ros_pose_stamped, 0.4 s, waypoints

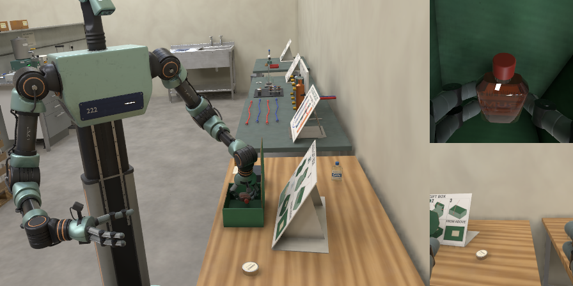R 503 -131 1042, 50 87 0, 87 -50 0, 126, tips 0 -75 146, 12 74 147, -12 74 147. L 229 468 831, -35 18 -92, -47 -89 0, 42, tips 0 30 145, 12 -29 146, -12 -29 146. Base. Camera 1491 -396 1599, -82 48 -32, 53 85 -7
right_pose: {position: {x: 0.5034, y: -0.1308, z: 1.0421}, orientation: {x: -0.613, y: -0.354, z: -0.611, w: 0.353}}
right_gripper: {position: 0.1261}
right_thumb: {thumb_x: 0.0000, thumb_y: -0.0750, thumb_z: 0.1456}
right_index: {index_x: 0.0115, index_y: 0.0737, index_z: 0.1467}
right_middle: {middle_x: -0.0115, middle_y: 0.0737, middle_z: 0.1467}
left_pose: {position: {x: 0.2290, y: 0.4676, z: 0.8307}, orientation: {x: -0.951, y: 0.235, z: 0.196, w: 0.047}}
left_gripper: {position: 0.0417}
left_thumb: {thumb_x: 0.0000, thumb_y: 0.0300, thumb_z: 0.1451}
left_index: {index_x: 0.0115, index_y: -0.0288, index_z: 0.1462}
left_middle: {middle_x: -0.0115, middle_y: -0.0289, middle_z: 0.1464}
base: {forward: 0.0000, left: 0.0000, turn_left: 0.000}

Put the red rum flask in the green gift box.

right_pose: {position: {x: 0.5030, y: -0.1309, z: 1.0421}, orientation: {x: -0.613, y: -0.354, z: -0.612, w: 0.353}}
right_thumb: {thumb_x: 0.0000, thumb_y: -0.0749, thumb_z: 0.1456}
right_index: {index_x: 0.0115, index_y: 0.0736, index_z: 0.1468}
right_middle: {middle_x: -0.0115, middle_y: 0.0736, middle_z: 0.1468}
left_pose: {position: {x: 0.2297, y: 0.4675, z: 0.8029}, orientation: {x: -0.952, y: 0.234, z: 0.193, w: 0.049}}
left_gripper: {position: 0.0271}
left_thumb: {thumb_x: 0.0000, thumb_y: 0.0154, thumb_z: 0.1413}
left_index: {index_x: 0.0115, index_y: -0.0172, index_z: 0.1435}
left_middle: {middle_x: -0.0115, middle_y: -0.0163, middle_z: 0.1435}
